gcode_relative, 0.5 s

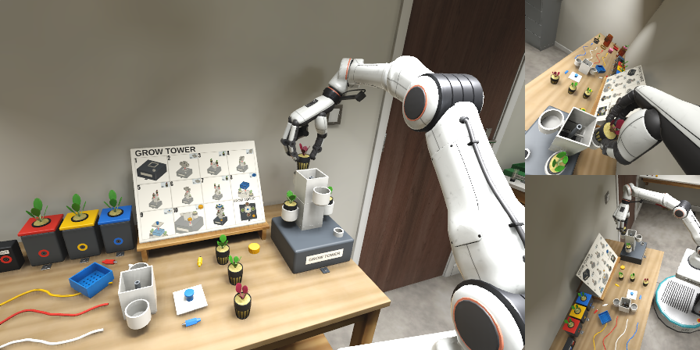R 703 96 316, 0 0 -100, 1 100 0, 38, tips 21 36 176, 33 96 178, 9 95 178, -14 60 80, -31 59 72. Base. Camera -140 394 616, 90 -17 -39, -17 -98 3

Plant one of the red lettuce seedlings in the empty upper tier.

G91 G1 X2.1 Y0.3 Z-14.4 A0.0 B0.0 C0.0 S22.6
